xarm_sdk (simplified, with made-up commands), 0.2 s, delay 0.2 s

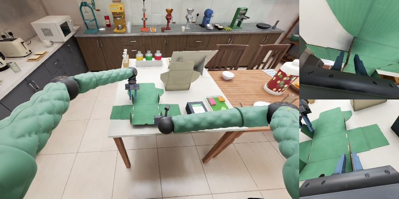R 645 -103 68, 75 0 -66, -1 -100 0, 20. L 859 106 41, -57 1 -82, -1 -100 0, 32. Base. Head -2 45. Camera 148 -5 745, 70 -3 -71, -4 -100 0
right.set_servo_cartesian([644.8, -102.6, 68.3, -179.6, -48.9, -0.7])
right.set_gripper_position(158)
left.set_servo_cartesian([859.1, 106.1, 41.0, -179.7, 34.9, -0.3])
left.set_gripper_position(244)
base.move(0.0, 0.0, 0.0)
head.move(-2.1, 44.8)

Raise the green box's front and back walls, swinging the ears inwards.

right.set_servo_cartesian([645.7, -103.8, 66.6, -179.6, -51.1, -0.7])
left.set_servo_cartesian([862.5, 106.8, 40.6, -179.7, 34.9, -0.3])
head.move(-2.3, 44.7)
